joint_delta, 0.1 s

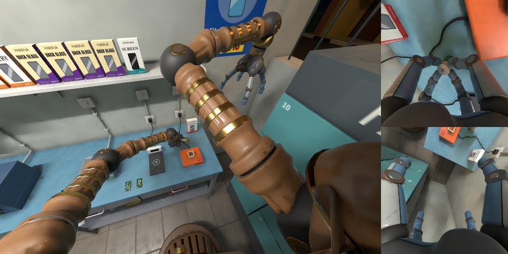R joints -26 106 80 99 79 98 127, 659 -467 615, 9 4 -99, 93 -37 7, 195, tips 0 -110 179, 109 0 179, 0 109 179, -109 0 179. L joints 8 60 -99 59 -130 49 -92, 809 -96 54, 37 -17 -91, -88 -37 -29, 28, tips 0 24 178, 24 0 178, -1 -24 178, -24 0 178. Torso joints 595. Camera 118 -23 980, 66 -19 -72, -27 -96 0

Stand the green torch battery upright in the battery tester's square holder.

L500501500501500501500485t500483491i476500486m502524487r525500485
